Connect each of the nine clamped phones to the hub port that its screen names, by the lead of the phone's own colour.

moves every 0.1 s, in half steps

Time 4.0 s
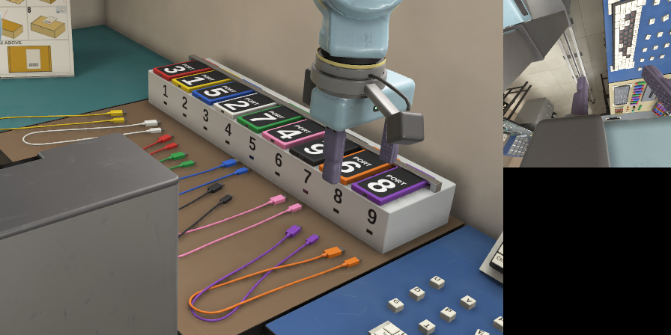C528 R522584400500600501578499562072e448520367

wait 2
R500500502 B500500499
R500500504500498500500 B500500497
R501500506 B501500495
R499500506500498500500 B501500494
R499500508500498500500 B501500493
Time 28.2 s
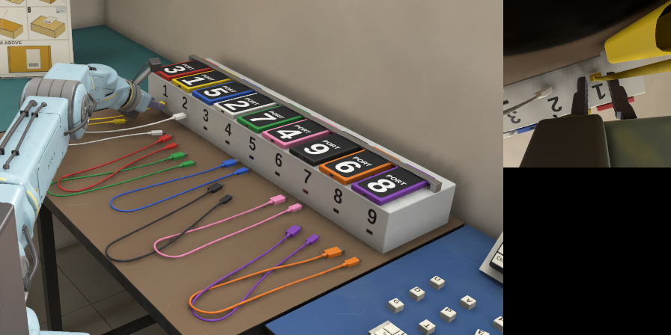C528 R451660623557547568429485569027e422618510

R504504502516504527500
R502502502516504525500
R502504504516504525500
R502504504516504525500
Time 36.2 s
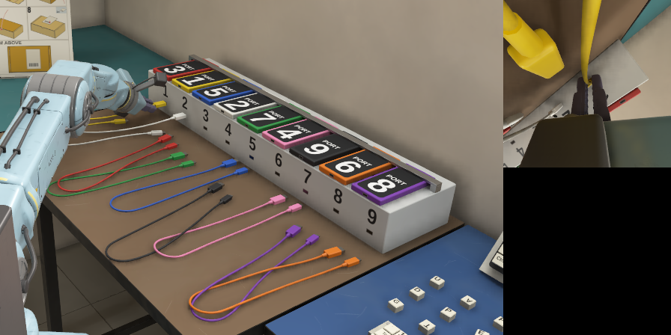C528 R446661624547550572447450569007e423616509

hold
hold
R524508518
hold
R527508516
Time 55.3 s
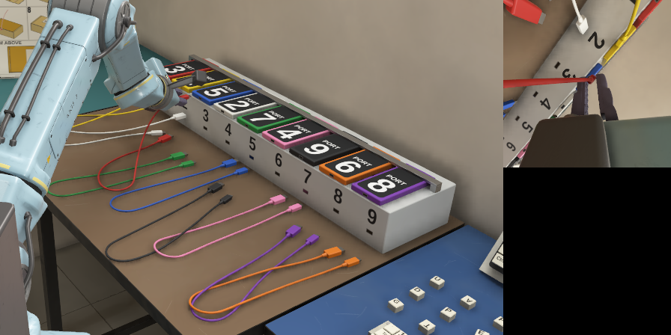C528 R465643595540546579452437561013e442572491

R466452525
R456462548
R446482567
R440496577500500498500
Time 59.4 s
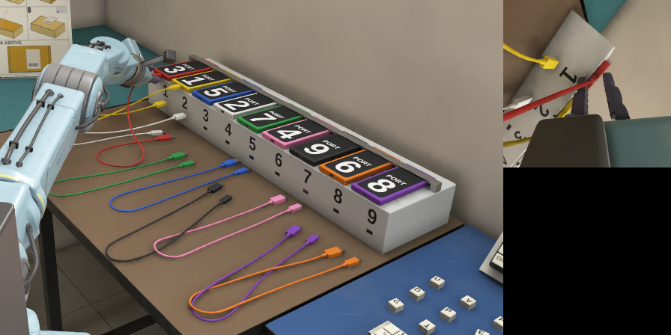C528 R447645630540545580453436560022e428612509

R499496494
R501488486
R502476472505506506500
R500466456509518513500e490408475
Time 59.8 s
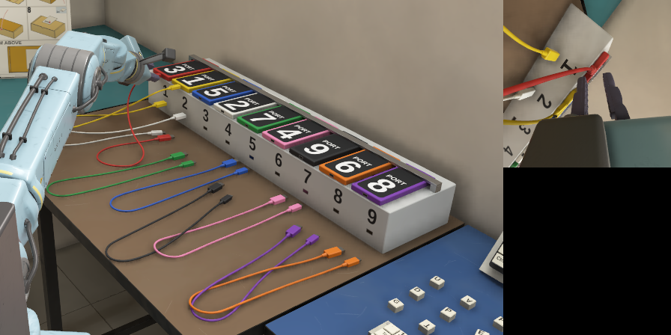C528 R447642626541545579457433560022e428603507

R499460446514528521500
R501466446521540528500
R503478448525550536500
R504488453528554540500
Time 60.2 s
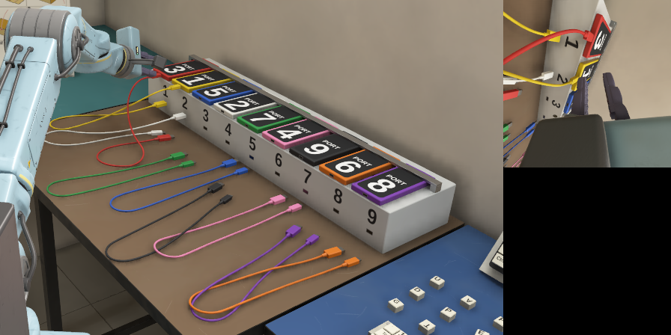C528 R448636614554544572493417556022e422587502

R509496459528554540500
R509506463525554538500
R507510463526554540500
R505510465528554540500
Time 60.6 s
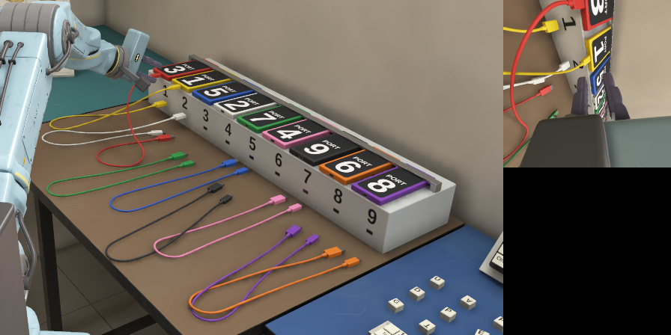C528 R449637606566549557538413532022e419585501

R505512467527554538500
R504514472525554538500
R502516474526554540500
R502518474528552540500
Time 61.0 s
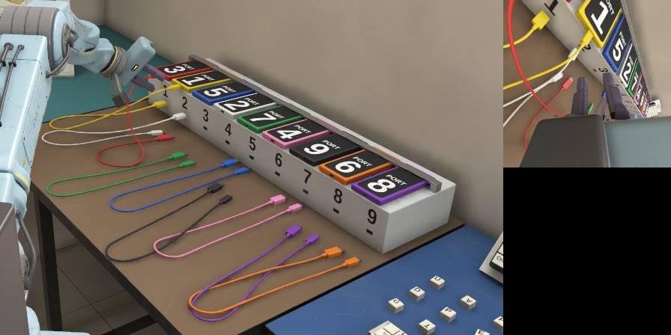C528 R450640600569560541568427493022e418586501

R500518476528552540500e516508505
R496518480525552538500e519514506
R496520482525554538500
R495522484525552538500
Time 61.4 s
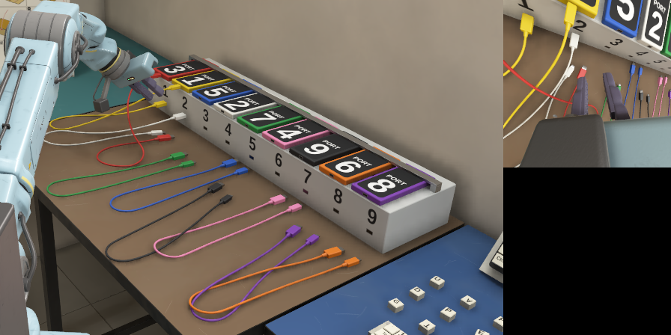C528 R450644595563572528574454451022e422588502

R493524487528552540500
R493524489528554540500
R491524491528552540500
R489522493525548536500
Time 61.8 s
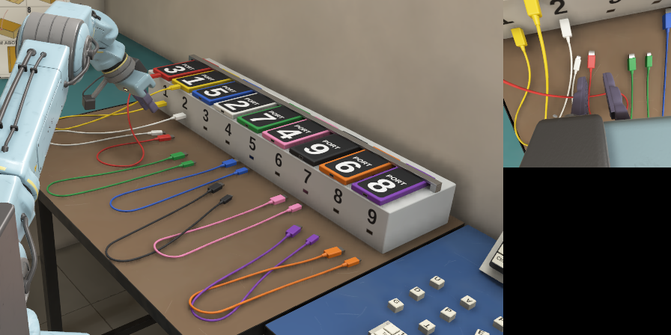C528 R448649593549584523557489419022e426590502

R494518495521542532500
R496510496512524519500
hold
hold
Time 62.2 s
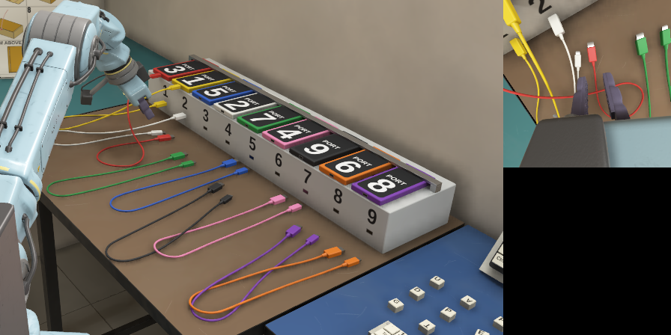C528 R447651592542588522545501411022e428589502

R500502500500500500500
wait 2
R504510504
R510522505
R519540510500498500500
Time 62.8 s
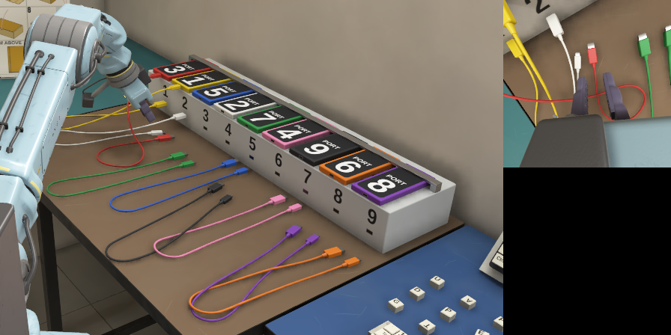C528 R448654593542588522545501411022e429591503

R525548514502498500500
R523550512
R519540508
R515528507
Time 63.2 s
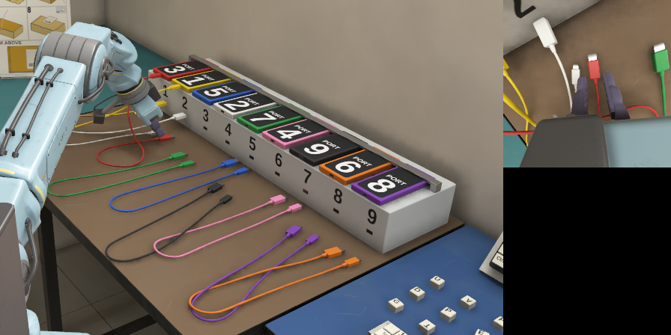C528 R453663596542588523546502411022e431599505

R510522505500500500478
R506508501
hold
hold
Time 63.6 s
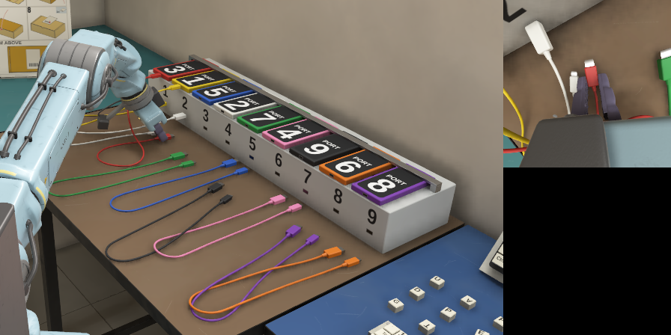C528 R454666596542588523546502411015e432601506

hold
R500490498500498500500
R504480496500496500500
R525474490500488500500
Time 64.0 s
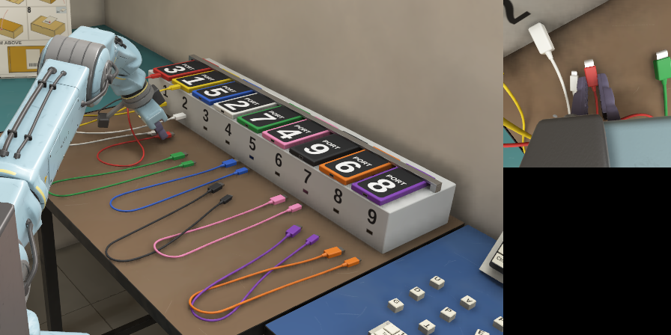C528 R455664596542588524547502412015e432599505

R547476484500480500500
R561482483500476502500e560456475
R561488487500476502500e562470477
R548496498500484500500e543494488
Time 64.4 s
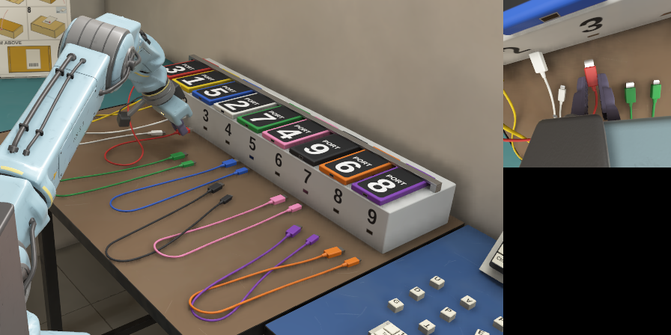C528 R467660592537588530561502421015e444590500

R527502506
R513504507
hold
hold
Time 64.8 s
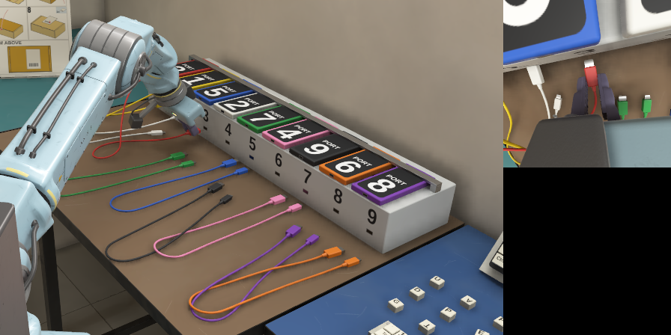C528 R470660593537588531563502422015e446592500

hold
hold
hold
R504498504
R508498505500498502500
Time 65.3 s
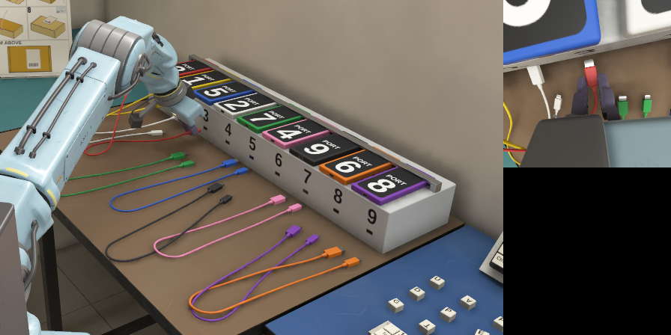C528 R470660593537588531563502422015e446592500

R511500507
R513500509500500500500
R517500509500500498500
R527502512502498496500
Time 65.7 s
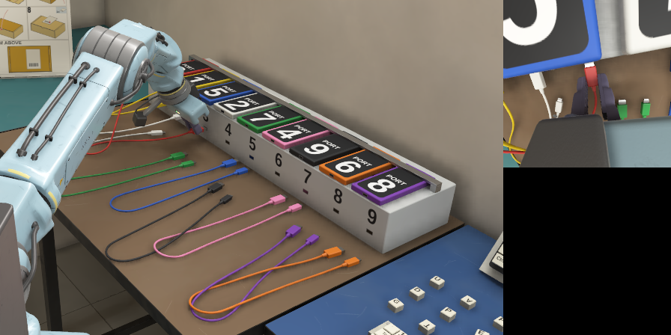C528 R472660594536588531563502422015e447595501

R531504511504498496500
R531504507
R531504507504498496500
hold
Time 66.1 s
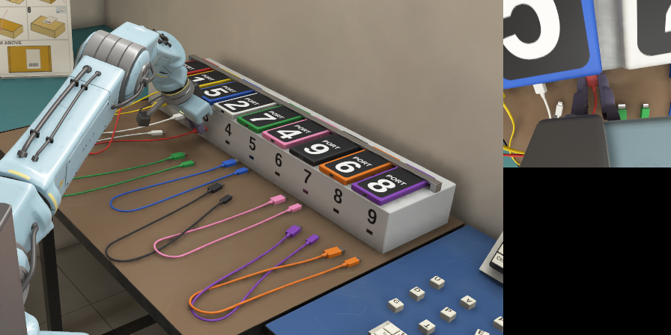C528 R474660595536588532564502423015e448596501

hold
R521502506502500496500
R512502503
R504500502500500498500
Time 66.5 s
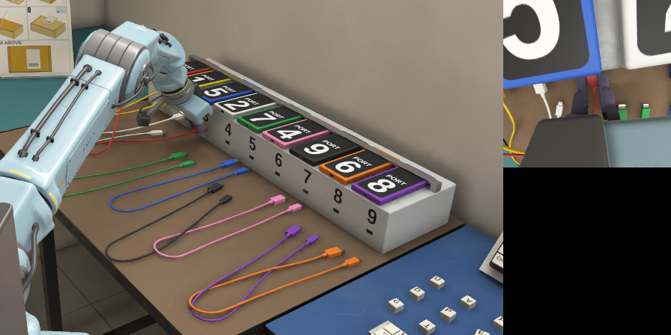C528 R474660595536588532564502423015e448595501

R498500500
R498500498500502500500
R498500498
hold
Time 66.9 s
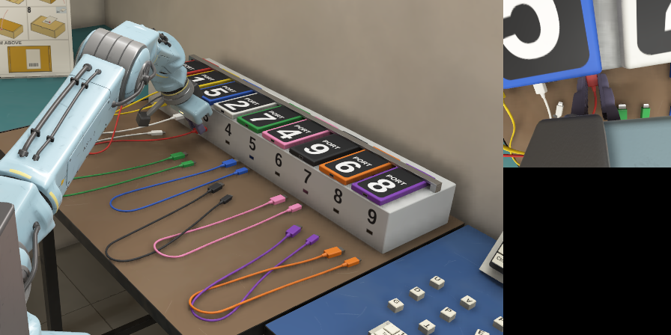C528 R474660596536588532563502423015e448595501

R498500498498500500500
hold
hold
R496500498500500500510
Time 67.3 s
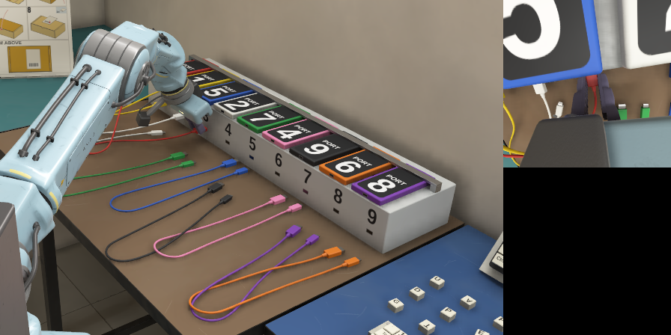C528 R474660596536588531563502423015e447596501

R496500498500500500509
hold
hold
R500498500
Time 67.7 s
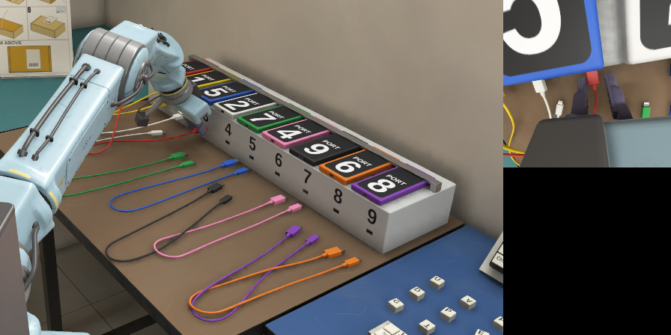C528 R473660595536588531563502423024e447595501

R494490499
R491480493
R501476470
R519480444502500498497
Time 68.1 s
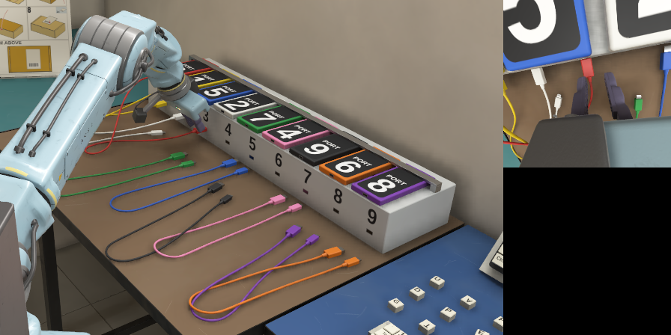C528 R473656591536588532563502423024e447589499

R537486422506500495500
R547496414505500494500
R552500409503500494500e522430448
R551500411503500494500e518440450
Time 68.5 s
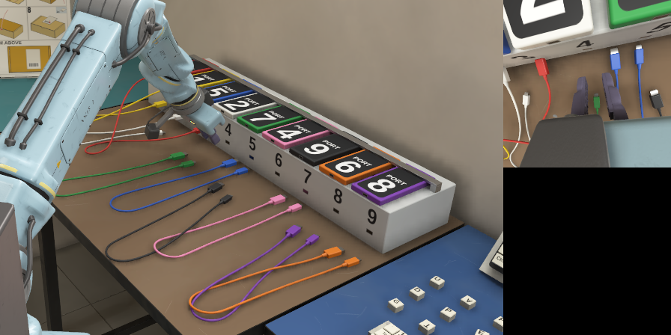C528 R483655573540584535564502423021e451572488

R551500413503502494500
R542500426504500496500
R530502449502500498500
R519500468502500498500
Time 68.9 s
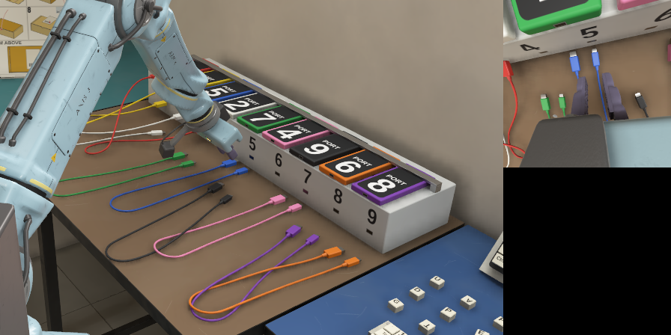C528 R491655558543582537563502423021e452563480

R507500487
R502500496
hold
hold
R502508504
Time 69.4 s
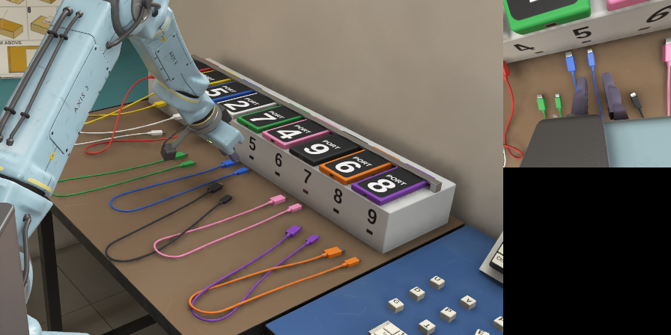C528 R492655557543582538564502423021e452562480

R507516509
R513528515
R519536516
R517536517
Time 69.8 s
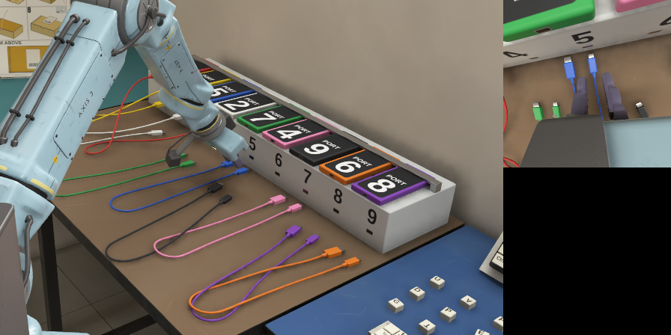C528 R494660560543582537564502423021e454567483

R515528513
R511520509500498498500
R509516507500498498479
R504508502500500500500
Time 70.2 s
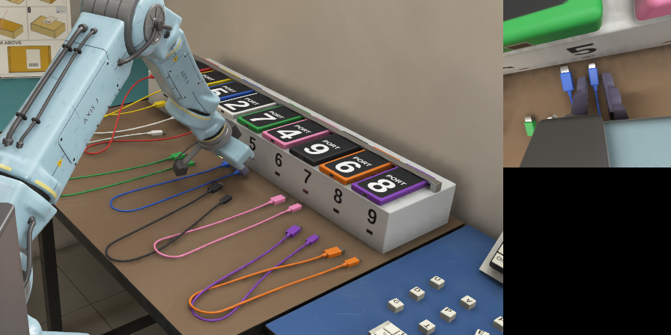C528 R497666563544582538564501423021e455571486

R504502498
hold
hold
hold
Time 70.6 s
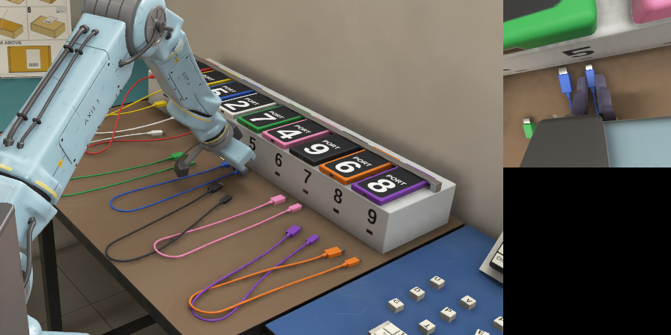C528 R498666562543582537564501423011e455572486

hold
hold
R496490496
R490478499
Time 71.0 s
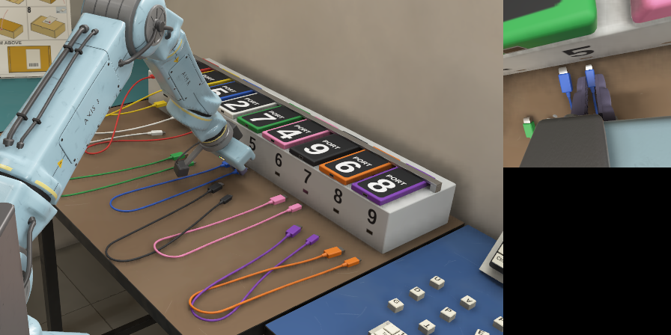C528 R498666562543582537564501423011e455571486

R473468514
R459462536
R449462555
R443462565
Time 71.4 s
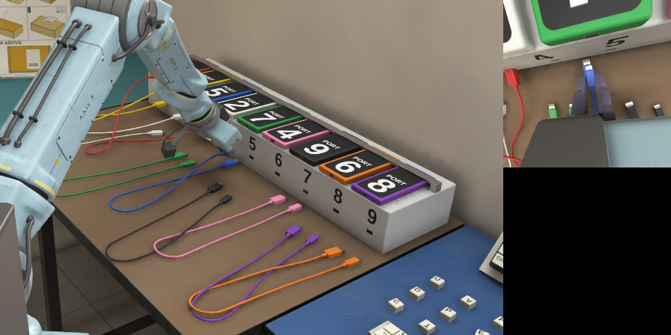C528 R489658569544582537564501423011e452569486

R438464572
R438464570500502500500
R438464570e475532530
R440464571
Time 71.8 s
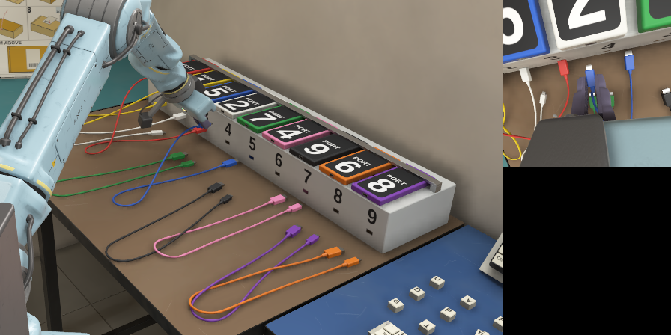C528 R476650584544582537563501423011e446575492

R446468567
R455474560
R482486544
R506498526
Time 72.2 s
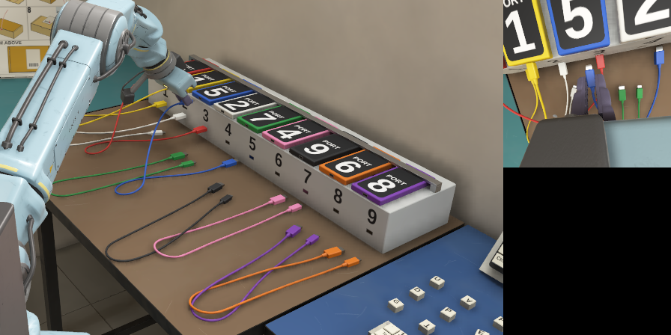C528 R467644596544582537563501422011e440584499

R509500513
R502500504
hold
hold
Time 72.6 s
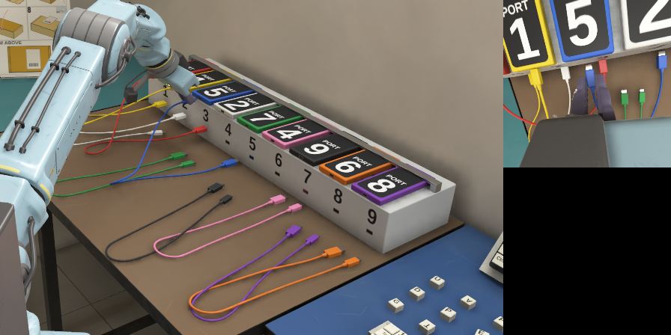C528 R468644598544582537563501422011e441587500

hold
R506500503
R511500507
R513502509502500500500
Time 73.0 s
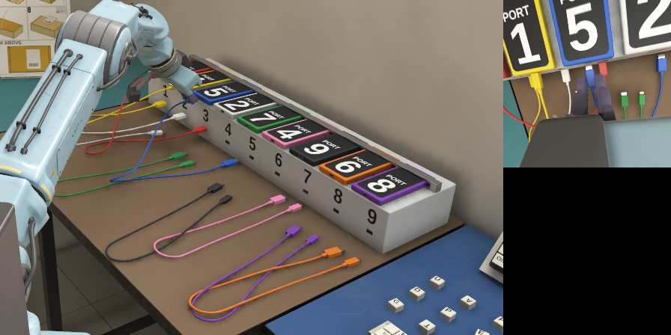C528 R469644598544582537563501422011e441588500

R513502507
R519502508502500498500
R529504510
R535504507502500496500
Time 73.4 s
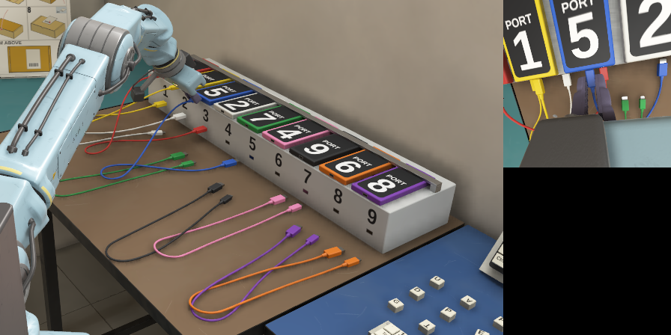C528 R471644600543582538563502423011e442591501

R539506505504498496500
R539506507
R537506507501500494500
hold
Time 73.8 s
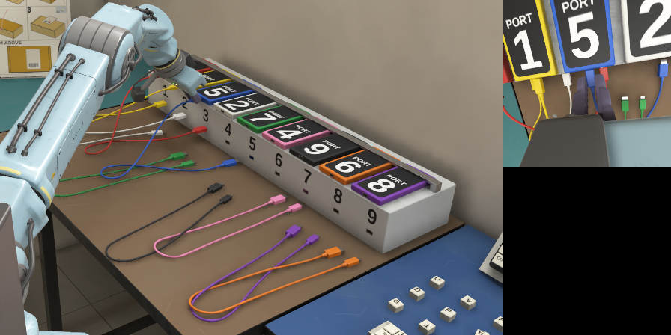C528 R471644600543582538564502423011e443591501

hold
R529504506502502496500
R518502502500502496500
R508502501500502496500
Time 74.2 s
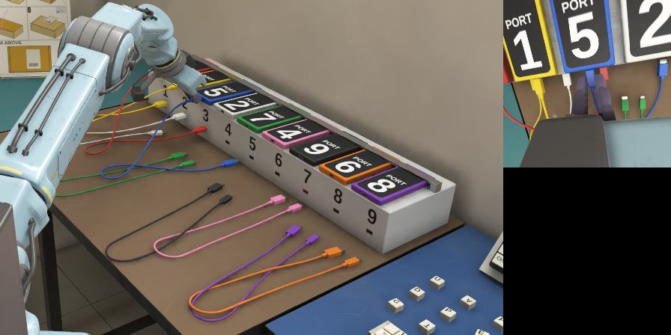C528 R471644600543582538564502423011e442590501

R500500498500502498500
R500500498
hold
hold
R500500498498502500510
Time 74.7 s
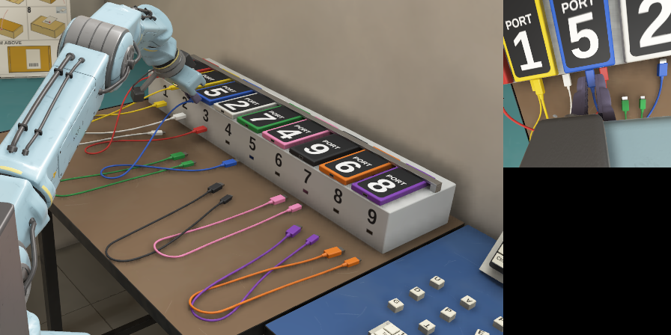C528 R471644600544581538563502423011e442590501

R500500498498500500509
hold
hold
R498494498
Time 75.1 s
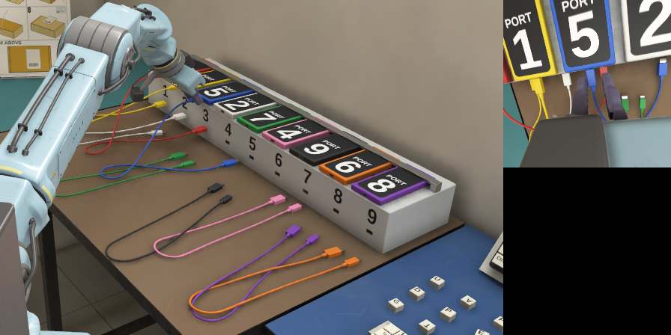C528 R471644600544582537563501423020e442590501

R494486497
R495478484498502502500
R505478463497502506500
R521492442493502509503
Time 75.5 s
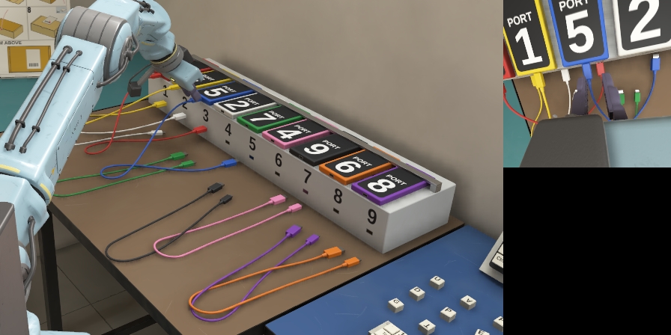C528 R471641596542583536563502422020e442584498

R538516428491504513500
R546538424489504515500e557462461
R549546421487504515500
R544546428489502515500
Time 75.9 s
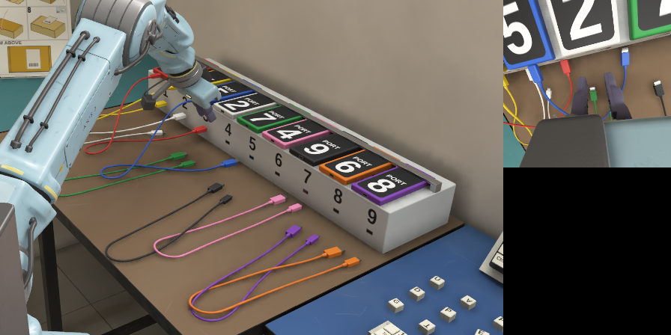C528 R480647580535589528560502420023e453575490

R537544437491502513500
R532536449493502509500
R521526466495502506500
R508512481
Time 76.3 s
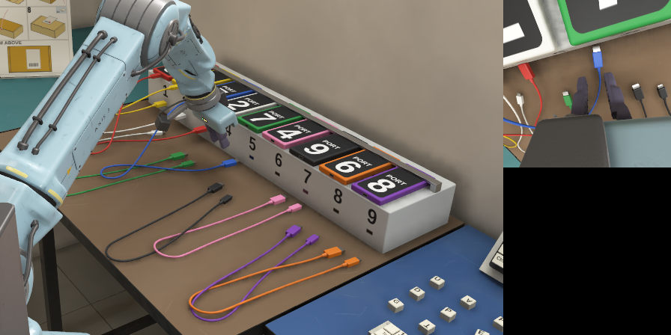C528 R487655569529593523559502419023e460573485

R503504494498500502500
R500500500
hold
hold
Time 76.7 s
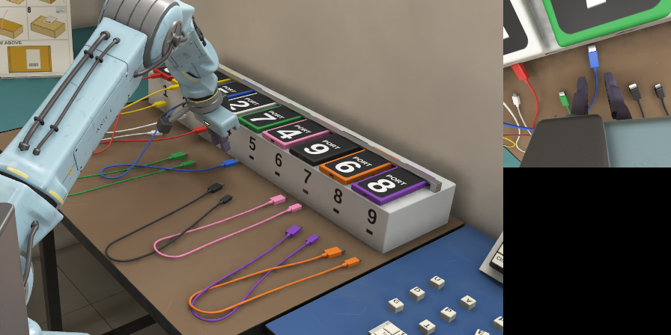C528 R487655568528593522559502419023e461573485

R504512504
R509526507
R513540509500500498500
R515544509
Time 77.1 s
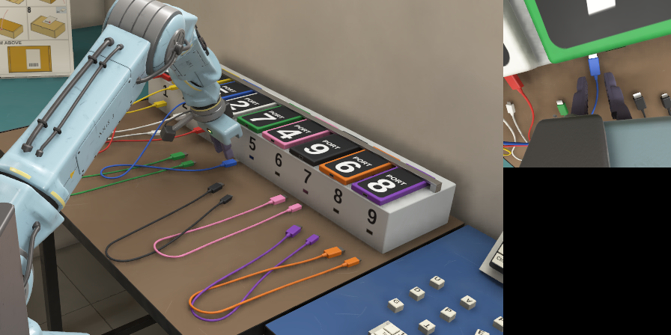C528 R489660569528593522559502419023e462577487

R513540507
R508526505500502500477
R504512502
R504504498
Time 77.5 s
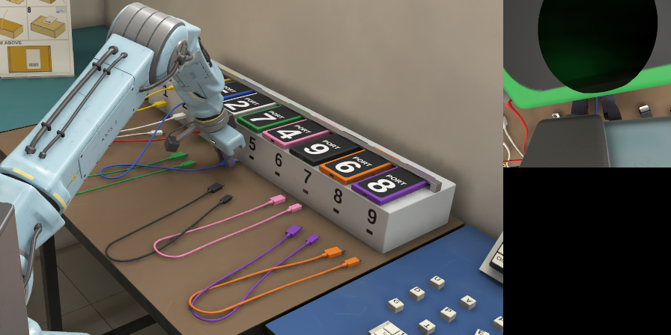C528 R491666570529593522559501419016e463581489

hold
hold
hold
hold
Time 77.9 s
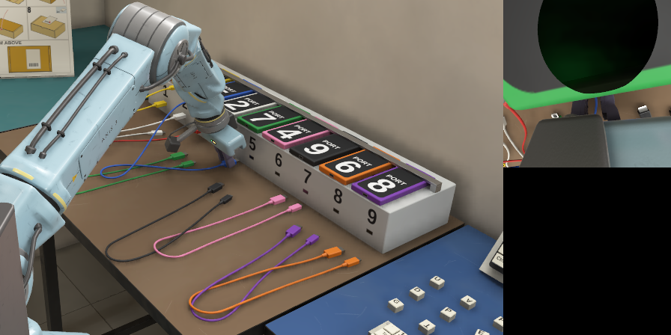C528 R491666570529593522559501419015e463581489

hold
R498494498
R495486492
R496476478500498500500
R505472465500494500500e513460467
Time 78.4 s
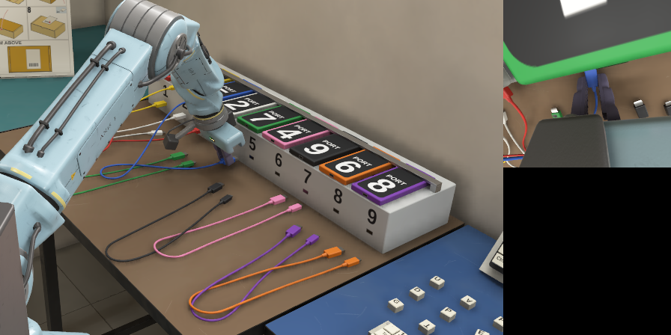C528 R490664568529593522559501419015e463578487

R519478460500492500500
R529488463500492502500
R526496480
R518500498
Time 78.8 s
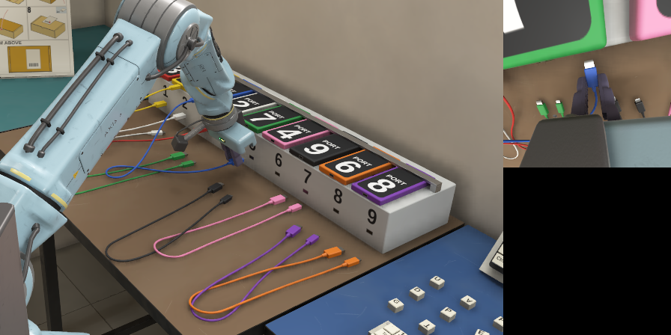C528 R495661561527593524563502422015e468572480

R508504505
hold
hold
hold
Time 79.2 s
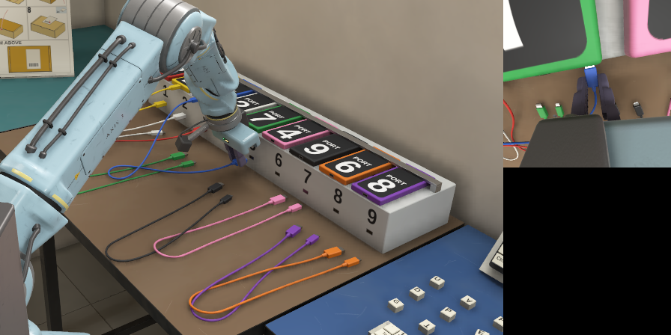C528 R496661561527593524563502422015e468573481

R504500504
R506498505500500498500
R509500507
R511500507
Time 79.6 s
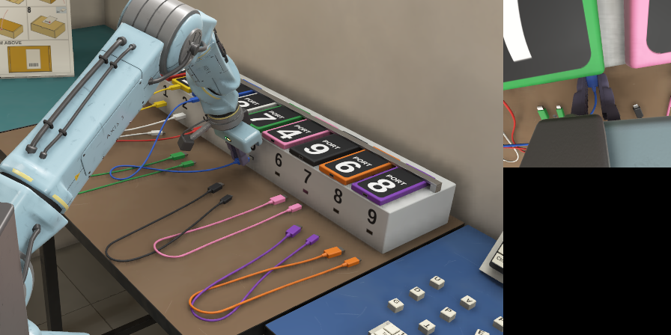C528 R498661563528593524563501422015e468574481

R517502509
R521502508502498498500
R525504510504498496500
R527504508
